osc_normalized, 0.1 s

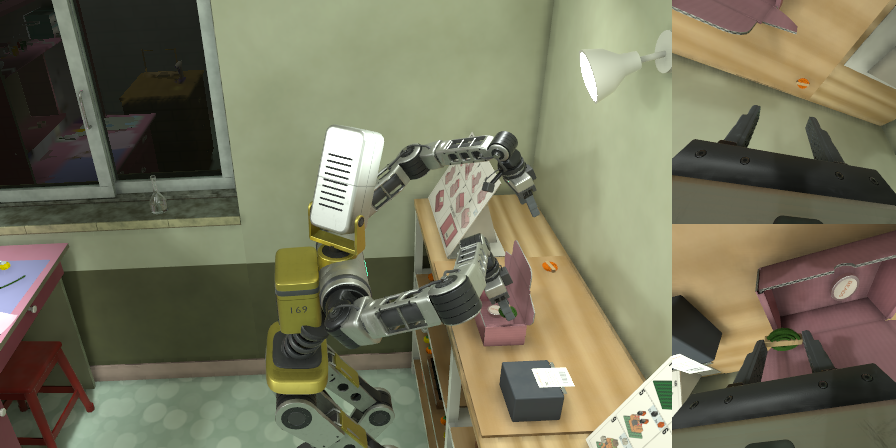R 460 -111 119, 45 -3 -89, 5 100 0, 50. L 577 119 285, 44 4 -89, -10 99 0, 65. Base. Camera -16 -1353 1121, 4 86 -50, 100 -7 -4

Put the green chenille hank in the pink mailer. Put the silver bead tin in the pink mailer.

[0.014, 0.091, -0.092, 0.000, 0.000, 0.000, 0.16, 0.111, 0.088, -0.001, -0.008, -0.009, 0.029, -0.23, 0.000, 0.000, 0.000]
